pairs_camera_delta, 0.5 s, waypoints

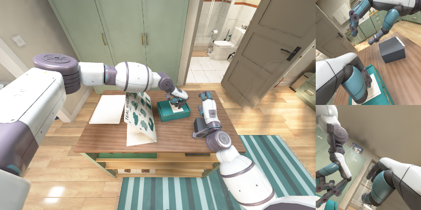R 260 -21 686, 3 -35 94, 2 -94 -35, 50, tips 21 23 153, 30 93 154, 6 93 154. L 149 13 802, 0 68 74, -97 17 -15, 0, tips 30 -54 100, 26 -60 154, 8 -54 93. Base. Head 0 47. Camera 1547, 0 -68 -73

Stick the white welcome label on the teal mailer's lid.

R: position x=+0 y=+0 z=+0 grip=-1 thumb thumb_x=+0 thumb_y=+1 thumb_z=+0 index index_x=+0 index_y=+0 index_z=+0 middle middle_x=+0 middle_y=-1 middle_z=+0 | L: position x=+0 y=+13 z=+10 rotation rx=+0.0 ry=+0.1 rz=+0.0 thumb thumb_x=+0 thumb_y=-1 thumb_z=+0 index index_x=+0 index_y=+2 index_z=+0 middle middle_x=+0 middle_y=+0 middle_z=+0 | base forward=+0 left=+0 turn_left=+0.0
